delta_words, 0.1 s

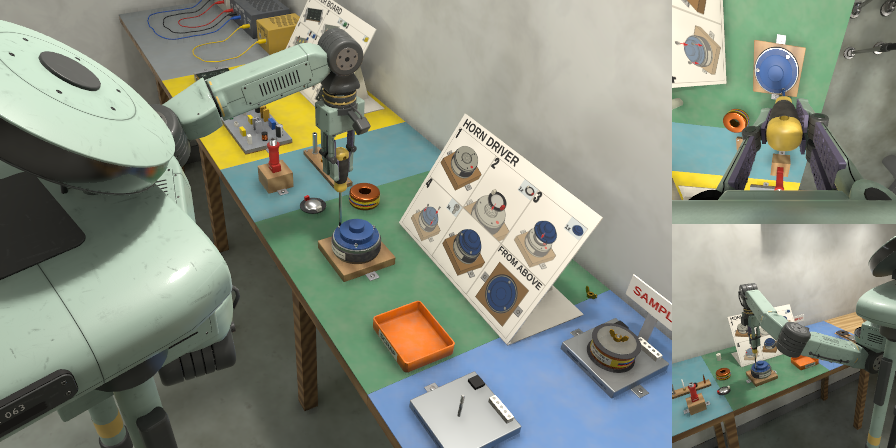R 9 695 1077, 0 100 1, -83 1 -56, 31. Base. Camera 924, 0 62 79, 100 0 0

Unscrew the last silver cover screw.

R right 1 down 2 near 1 tipnear 1 ccw 30 close 31 B500500500
